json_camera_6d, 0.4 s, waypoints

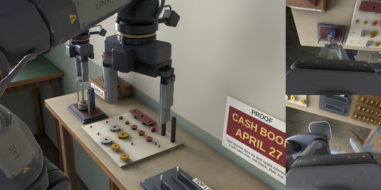R -10 19 616, -1 91 40, 78 25 -56, 110. L -210 -66 1194, 0 92 40, 55 34 -77, 35. Camera 567, 0 -91 -41
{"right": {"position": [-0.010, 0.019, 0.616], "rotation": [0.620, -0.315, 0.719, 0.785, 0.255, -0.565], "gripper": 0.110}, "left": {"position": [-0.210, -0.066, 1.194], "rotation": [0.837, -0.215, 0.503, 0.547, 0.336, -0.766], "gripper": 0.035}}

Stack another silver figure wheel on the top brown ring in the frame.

{"right": {"position": [-0.011, 0.019, 0.616], "rotation": [0.620, -0.316, 0.719, 0.785, 0.254, -0.565], "gripper": 0.110}, "left": {"position": [-0.215, -0.059, 1.210], "rotation": [0.838, -0.218, 0.501, 0.546, 0.340, -0.766], "gripper": 0.025}}
